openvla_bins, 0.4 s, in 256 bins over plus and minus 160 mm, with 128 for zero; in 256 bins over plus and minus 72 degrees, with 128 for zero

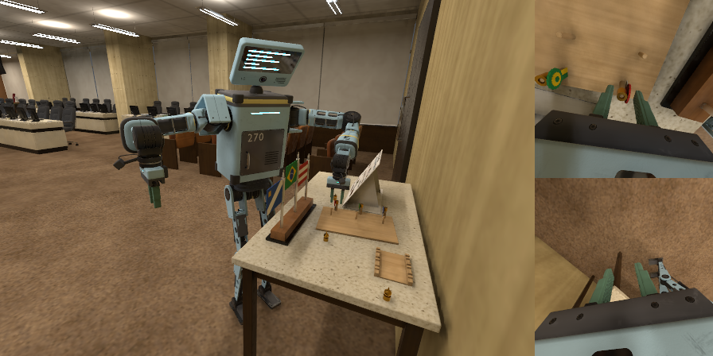R -362 76 817, -2 95 30, -59 -25 76, 38. L 356 117 1298, -2 95 31, -94 -12 31, 36. Base. Camera 568, 2 -95 -31

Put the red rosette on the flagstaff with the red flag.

128 128 128 128 128 128 88 128 128 128 128 128 128 76 128 128 128
